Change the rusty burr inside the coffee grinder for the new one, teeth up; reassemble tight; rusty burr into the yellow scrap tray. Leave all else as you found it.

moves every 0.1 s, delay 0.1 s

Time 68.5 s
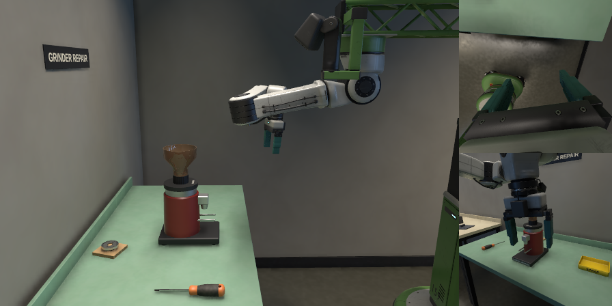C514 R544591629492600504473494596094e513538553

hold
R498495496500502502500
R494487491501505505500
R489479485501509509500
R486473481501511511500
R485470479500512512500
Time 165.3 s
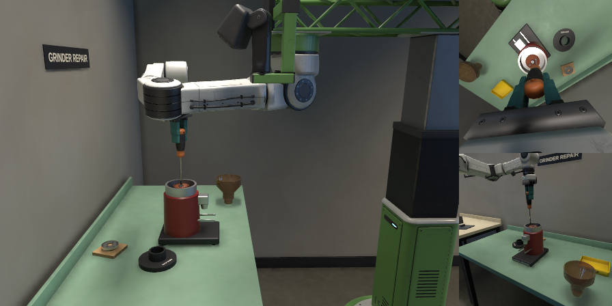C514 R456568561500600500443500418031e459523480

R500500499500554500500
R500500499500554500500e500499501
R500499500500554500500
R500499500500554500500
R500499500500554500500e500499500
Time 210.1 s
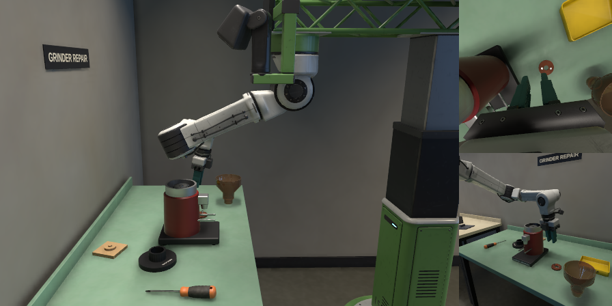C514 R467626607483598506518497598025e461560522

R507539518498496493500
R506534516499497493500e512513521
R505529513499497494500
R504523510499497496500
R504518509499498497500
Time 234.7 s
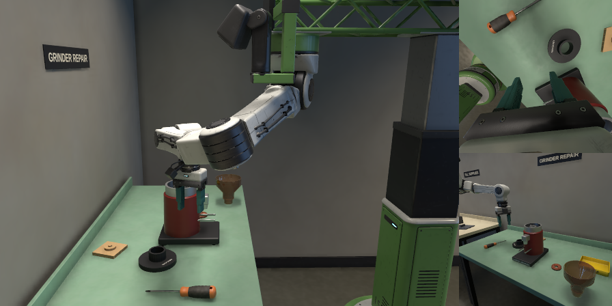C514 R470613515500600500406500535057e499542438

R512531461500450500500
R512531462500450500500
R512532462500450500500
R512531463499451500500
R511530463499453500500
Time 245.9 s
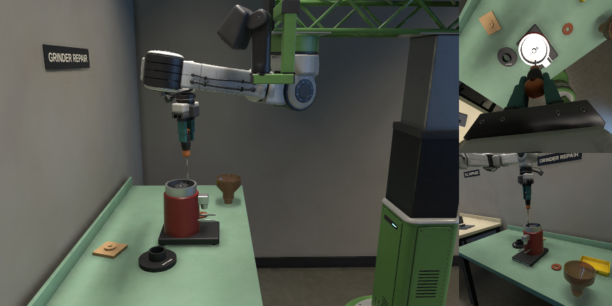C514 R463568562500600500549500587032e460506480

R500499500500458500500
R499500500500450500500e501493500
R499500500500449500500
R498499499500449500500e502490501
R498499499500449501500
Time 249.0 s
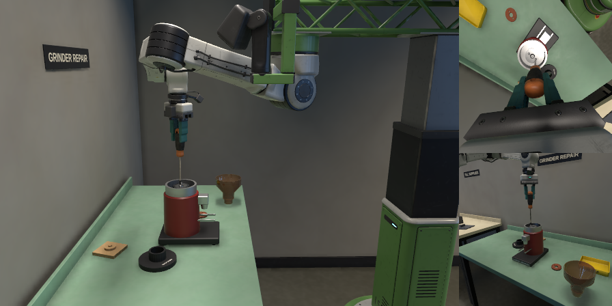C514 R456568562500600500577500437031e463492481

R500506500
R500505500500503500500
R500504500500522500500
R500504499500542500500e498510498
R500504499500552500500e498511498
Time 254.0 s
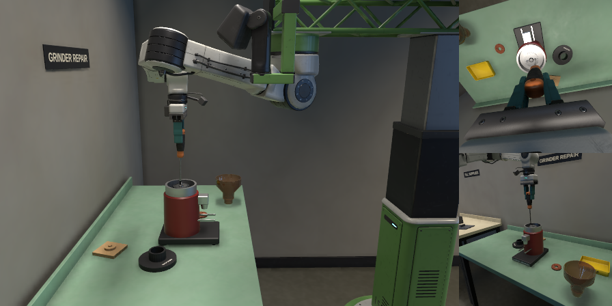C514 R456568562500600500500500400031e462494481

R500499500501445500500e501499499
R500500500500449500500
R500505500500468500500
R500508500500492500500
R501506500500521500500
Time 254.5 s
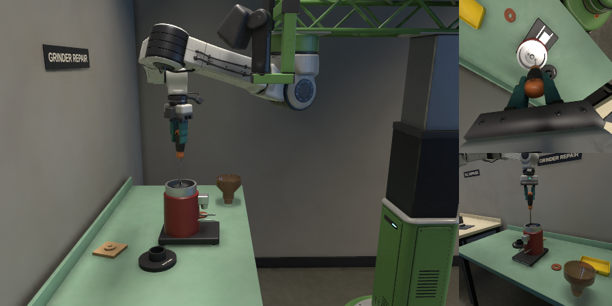C514 R456569562500600500577500436032e462492482

R501504500500543500500
R500504499500553500500e497515497
R500504499501555500500e498514497
R500504499500555500500e498513497
R500504500500555500500e498513498
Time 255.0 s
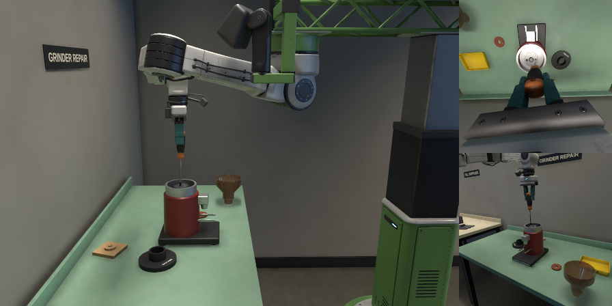C514 R456569562500600500517500402031e461497480

R500504499500555500500e498513499
R500504499500555500500e498513499
R500504499500555500500e499510497
R499504500500556499500e499509497
R499504500500556499500e498512500
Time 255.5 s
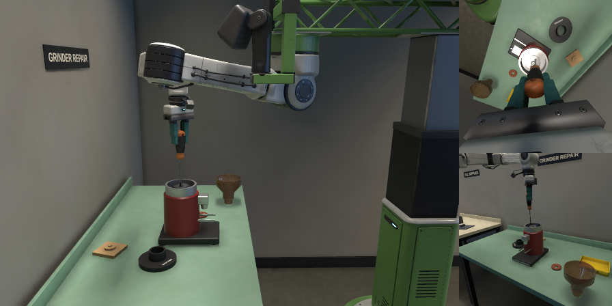C514 R456569561499600500427499432031e461502480

R500504500500555500500e498512499
R500504500501555500500e499511499
R500504500501555500500e500509498
R500504500500555500500e499510499
R500504500500556500500e499509498
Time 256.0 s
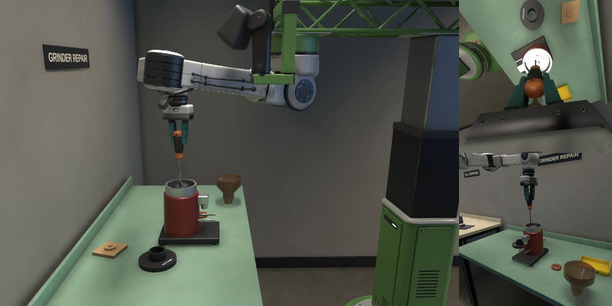C514 R456569561500600500406500535031e460506479

R500504500500556499500e499509498
R500505500500555499500e499510499
R500505500500555500500e499510500
R500504500500555500500e499510500
R500505500500556499500e499508500
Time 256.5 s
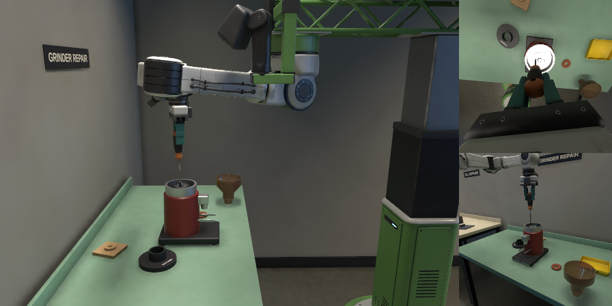C514 R456569562500600500469500595031e459510479

R500505500500556499500e500506498
R501505500500555500500e500506498
R501504500500551500500e500508498
R500504500500533499500
R500504500500513499500
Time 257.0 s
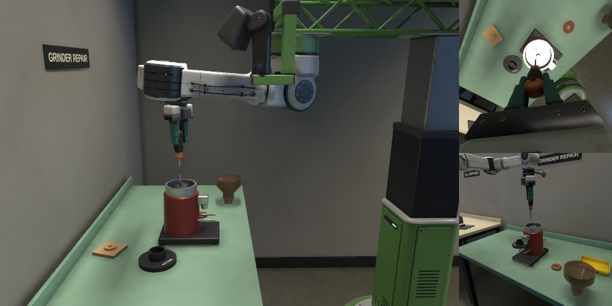C514 R456569562499600500567501574031e459512479

hold
hold
R500499499
R500495499500497500500
R500494500500479500500
R500496500500458500500e501492499
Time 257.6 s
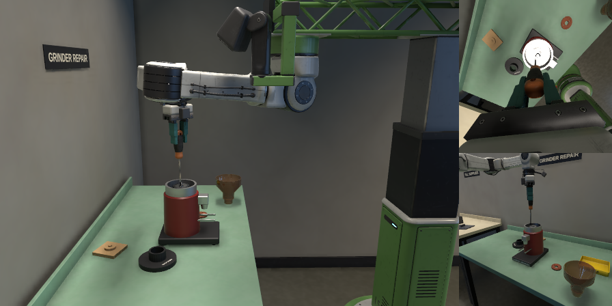C514 R456569562500600500569500572031e459512479

R500499500500448500500e501492499
R501500499500446500500
R501500500500446500500e501493500
R500499500500446500500
R500499500500446500500e501492501
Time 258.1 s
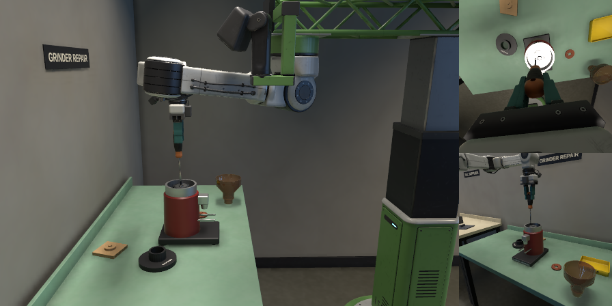C514 R456568561500600500487500599031e460509479

R500500499500446500500
R501500499500446500500e502490500
R501499500500446500500
R501499501500446500500e501490503
R500500500500446500500
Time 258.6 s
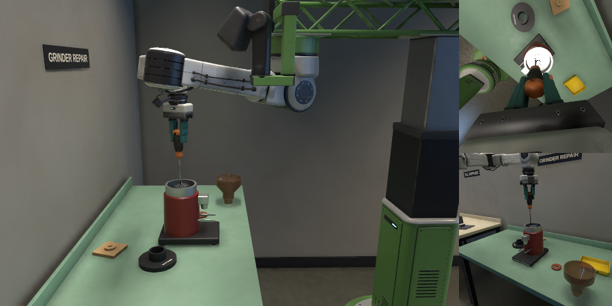C514 R456568561500600500414500551031e461505479

R501500500500446500500e502489501
R501500500500446500500
R501499500500446500500e502489503
R500499500500446500500
R500499500500446500500e503486503
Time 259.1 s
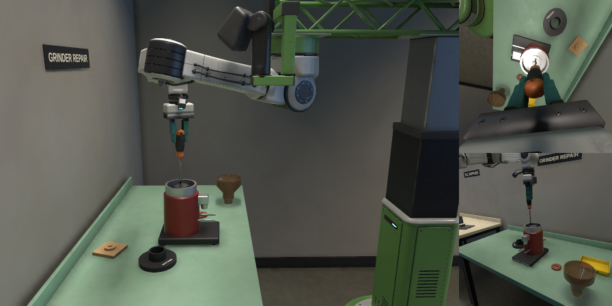C514 R456568561500600500411500455031e461499480

R500500501500446500500
R500499501500446500500e503487503
R500500500500446500500
R500499500500446500500e501496500
R500499500500446500500e499502499
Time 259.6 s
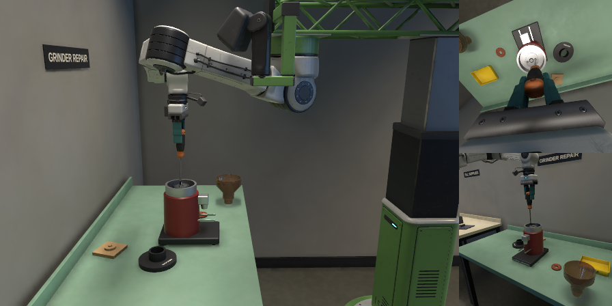C514 R456568562500600500490500401031e463493481

R500500500500446500500
R500501500500449500500
R500504500500468500500e498508500
R500508500500492500500e496516498
R501507500500520500500
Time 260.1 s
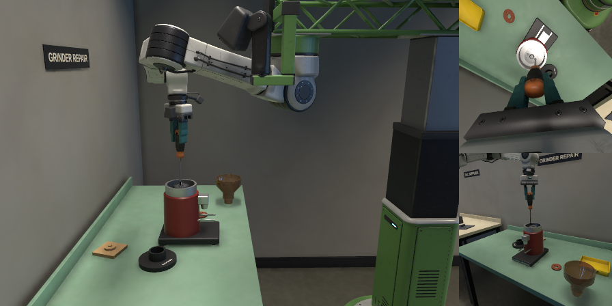C514 R456569562500600500576500435031e462493481

R501504500500542500500
R500504499500553500500e498513496
R500504499501555500500e499511497
R500504499500555500500e498512497
R500504500500555500500e497514500
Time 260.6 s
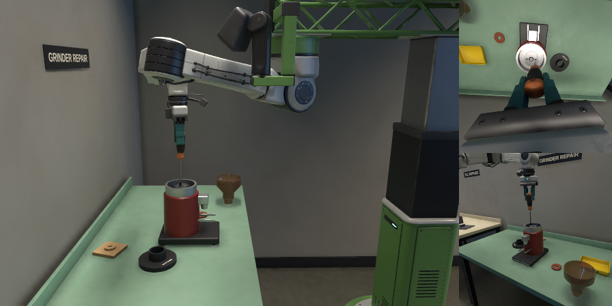C514 R456570561500600500518500402031e461500480

R500504500500555500500e498512499
R500504500500556500500e499510497
R500504500500556500500e499510497
R500504499500555499500e499510497
R500504500500555499500e498512498
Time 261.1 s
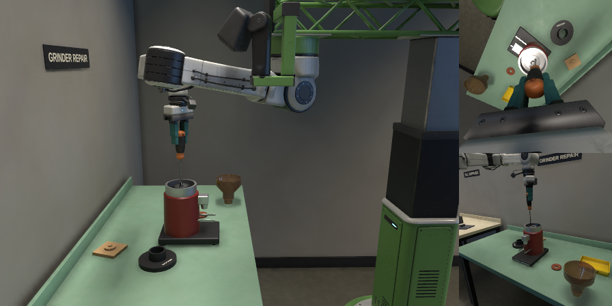C514 R456570561500600500426499432031e460504480

R500504500500556500500e498512500
R500504500500556500500e499509499
R500504500500555499500e499509499
R500503500500555499500e499509499
R500503500500555500500
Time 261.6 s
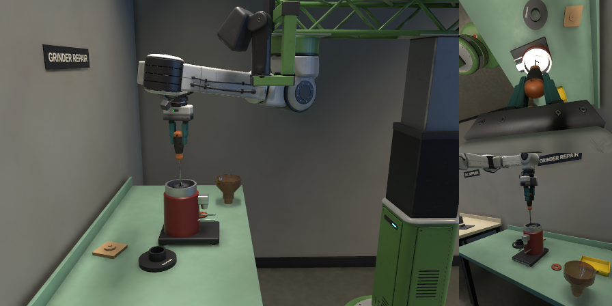C514 R456570561500600500401500516031e460509479

R500503500500555500500e499509500
R500503500500555500500
R500503500500555500500e500505498
R500503500500556500500
R500503500500556500500e500506499
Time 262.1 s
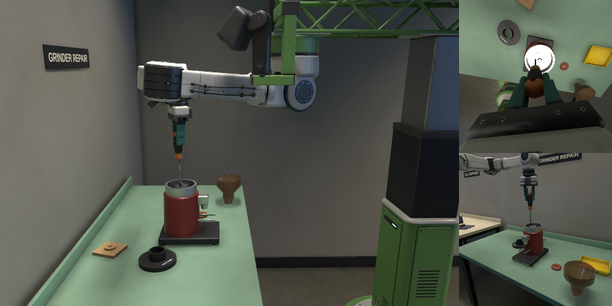C514 R456570562500600500469500595031e459512479

R500503500500555500500
R500503500500555500500e499507501
R500503500500552500500
R500498500500533500500
R500494500500509500500e501495500
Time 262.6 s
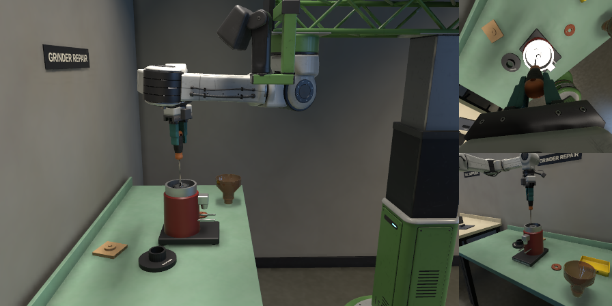C514 R456570562500600500563500578031e459515479

R500493500500480500500e501490500
R501496500500458500500e501491499
R500498500500448500500e500494501
R500500499500446500500
R500500499500446500500e501495500
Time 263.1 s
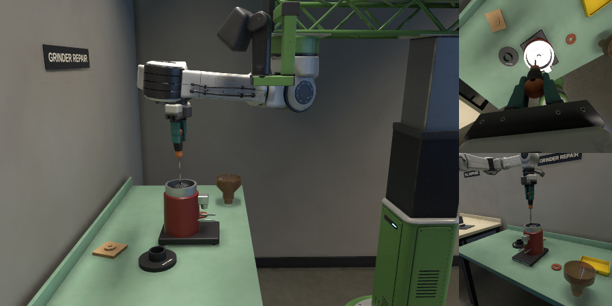C514 R456568562500600500527500596031e459512479

R501500500500446500500
R501499500500446500500e501492501
R501499500500446500500
R500500500500446500500e501491501
R500500500500446500500
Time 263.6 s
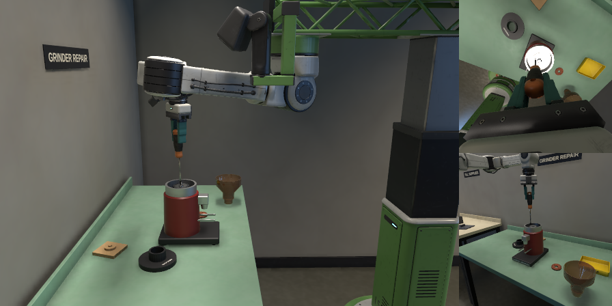C514 R456568561500600500433500574031e460509479

R500499500500446500500e501492502
R501499500500446500500e501491502
R501499500500446500500
R501500500500446500500e502489500
R500500500500446500500
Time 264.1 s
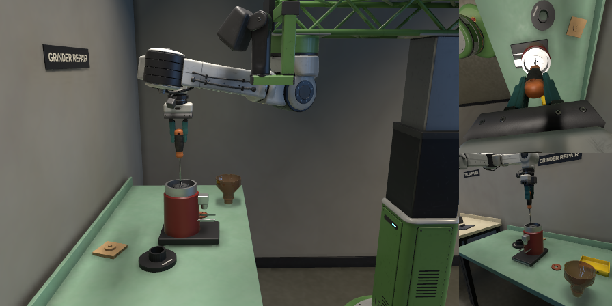C514 R456568561500600500401500484031e460505479

R500499501500446500500e502489500
R501499500500446500500
R501500500500446500500e502489501
R500500501500446500500
R500499501500446500500e502489502
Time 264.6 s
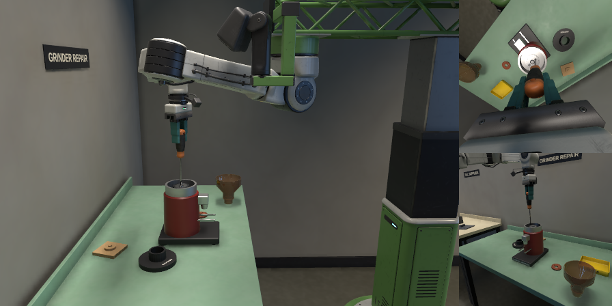C514 R456568561500600500461500408031e461499480

R500500500500446500500
R500499500500446500500e503487501
R500499500501446500500
R500499500500449500500e504485501
R500500500500468500500
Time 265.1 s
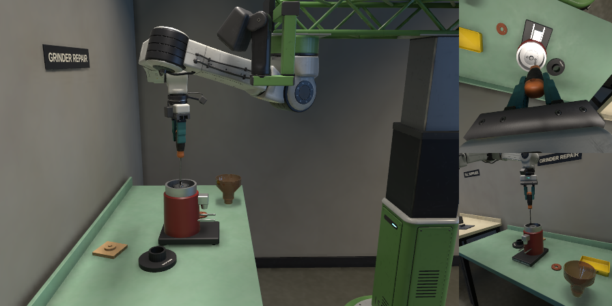C514 R456568562500600500556500417031e463493481

R500500501500488500500
hold
hold
R501504500e497499502
R500508499500504500500
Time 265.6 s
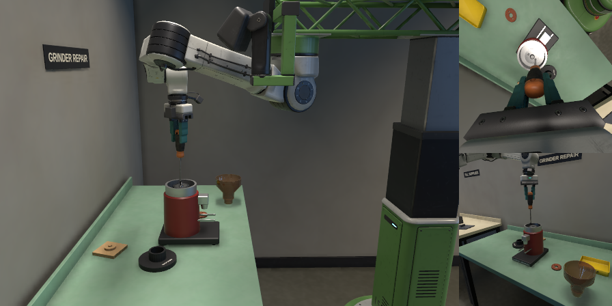C514 R456568562500600500578500437031e463491482

R500507500500522500500
R501503500500542500500e498510497
R500503500500552500500
R500503499500555500500e498512495
R500503499500555500500
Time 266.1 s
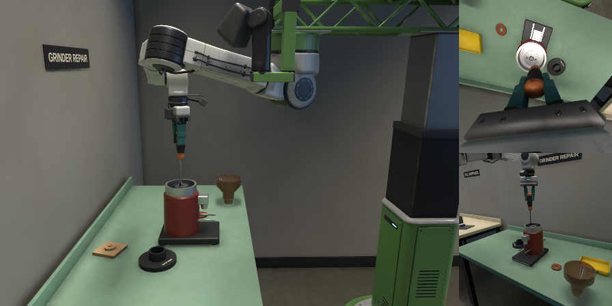C514 R456570562500600500537500407031e462494481

R500503499500555500500e498513497
R500503500500555500500
R500503499500555499500e498512499
R500503499500555499500
R500503499500555500500e499509497
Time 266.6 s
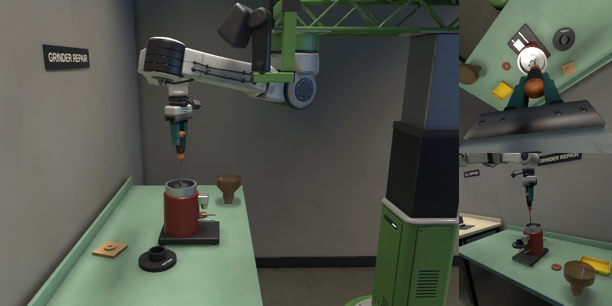C514 R456570562500600500441500419031e461499480

R500503500500555500500
R500503500500554499500e499509498
R500503500500554499500
R500503500500555500500e499509497
R500503500500555500500
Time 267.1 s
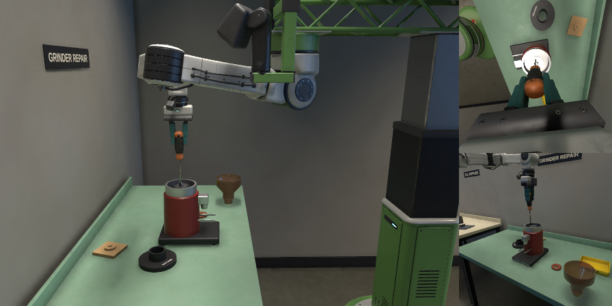C514 R456570561500600500400500505031e460504480

R500503499500555499500e499510498
R500503500500555499500
R500503500500555499500e499507500
R500503500500555499500
R500503500500555499500e500506498
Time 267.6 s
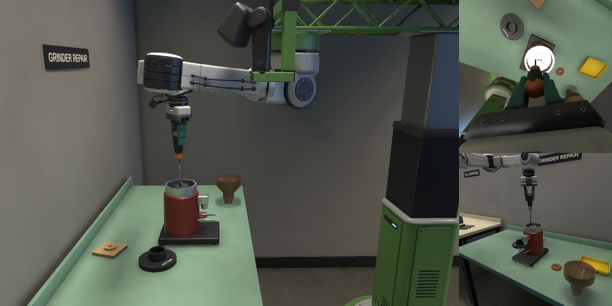C514 R456570562500600500451500587031e460507479

R500503500500555500500
R500503500500555500500e499507500
R500503500500555500500
R500502500500551500500e500504498
R500498500500532500500
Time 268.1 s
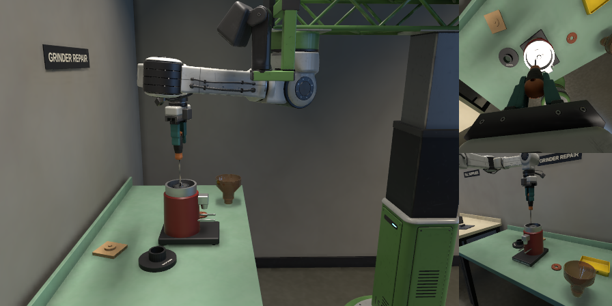C514 R456570562500600500548500588031e459510479

R500494499500509500500
R500493499500481500500
R500496500500458500500e501493499
R500499500500448500500e501492499
R501499500500446500500
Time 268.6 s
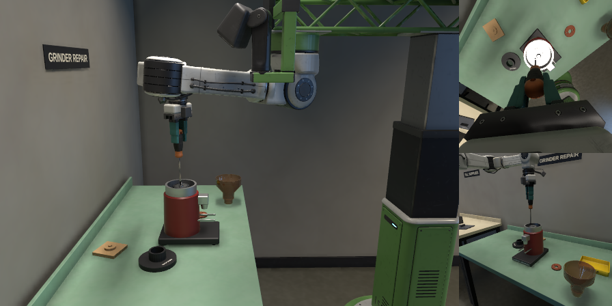C514 R456568562500600500554500584031e460509479

R500499500500446500500e501493499
R500500500500446500500
R500499499500446500500e501493500
R501499500500446500500
R501500500500446500500e501492501
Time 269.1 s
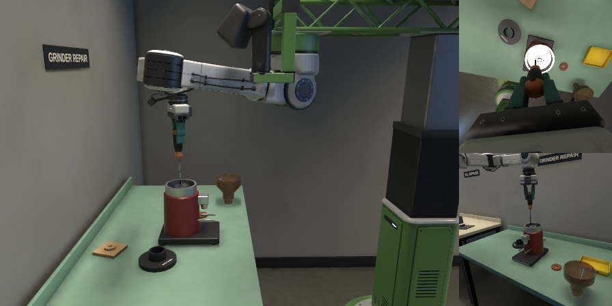C514 R456568561500600500458500591031e460506479

R501500500500446500500
R500499500500446500500e502489500
R500500500500446500500
R501500500500446500500e501491503
R501499500500446500500
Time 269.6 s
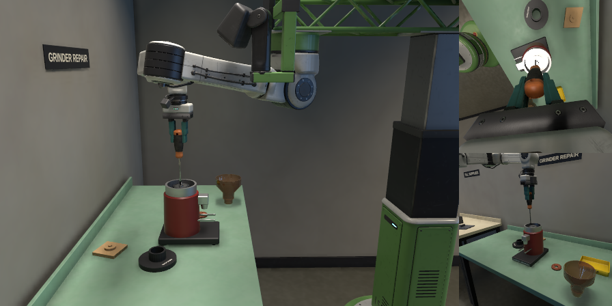C514 R456568561500600500400500504031e461501479

R501499500500446500500e502489502
R500500500500446500500
R500499500500446500500e502489504
R500499500500446500500
R501500501500446500500e502488503
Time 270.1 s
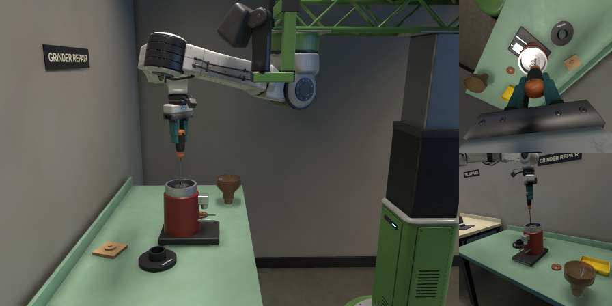C514 R456568561500600500435500424031e462496480

R500500501500446500500
R500499501500446500500e503486503
R500499500500446500500e501496501
R500499500500446500500
R500501500500449500500
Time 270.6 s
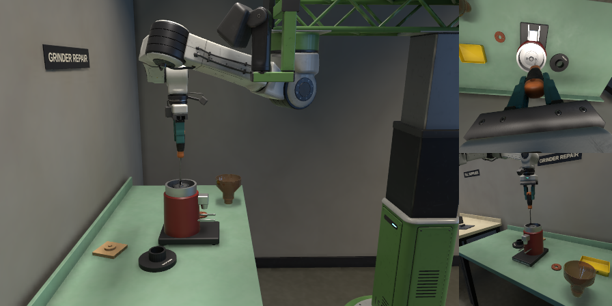C514 R456568562500600500539500408031e462491482

R500504500500468500500
R500508500500492500500
R500506500500520500500
R501503500500541500500
R501503499500551500500e498512495
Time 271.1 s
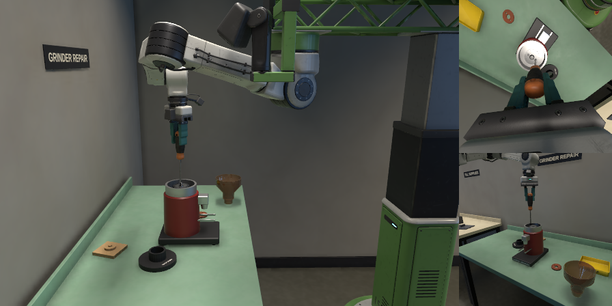C514 R456570562500600500569500427031e462492482

R500503499501554500500
R500503500500554500500e498512496
R500503500500554500500
R500503500500554500500e498512498
R500503499500554500500
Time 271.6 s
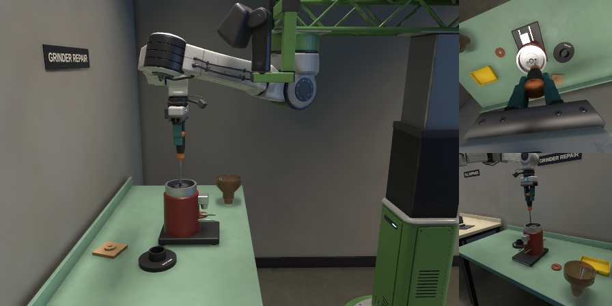C514 R456570562500600500480500402031e461498481

R500503499500554500500e499509496
R500503499500554499500
R500503500500554499500e498511500
R500503500500550500500
R500503500500532500500
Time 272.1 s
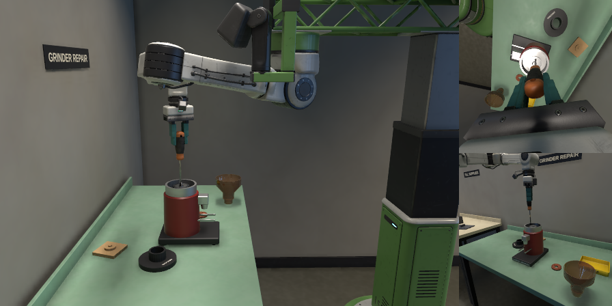C514 R456570561500600500412500453031e460502480

R500503500500513500500
hold
hold
R500503499500516500500e500502499
R500503499500532500500
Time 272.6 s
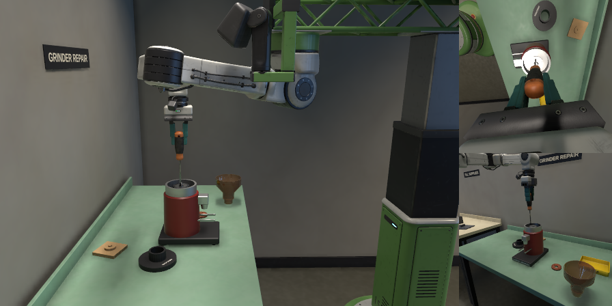C514 R456570561500600500401500489031e460504480

R500503499500538500500e500505498
R500503500500538499500
R500503500500538499500
R500503500500536500500e499506501
R500503500500523500500
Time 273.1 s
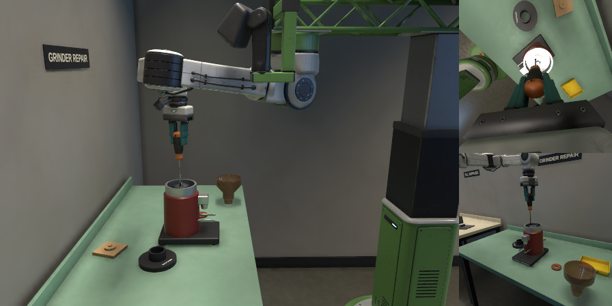C514 R456570561500600500414500550031e460506479

R500503500500509500500
hold
hold
R500503499500516500500
R500503500500532500500e500504498
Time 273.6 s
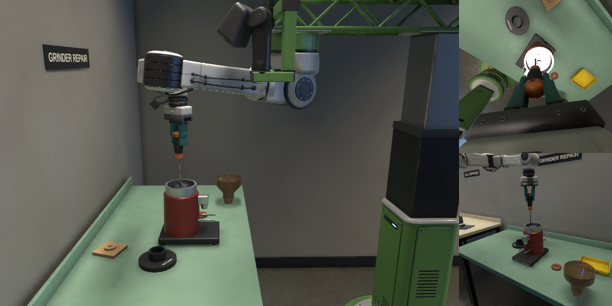C514 R456570561500600500425500567031e460507479

R500503500500538500500
R500503500500539500500
R500503500500539500500e499506500
R500503500500537500500
R500503500500524500500
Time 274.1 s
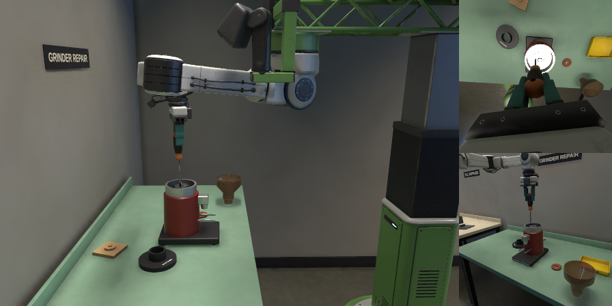C514 R456570562500600500479500598031e459509479

R500503499500510500500
hold
hold
R501502500500496500500
R501502500500491500500
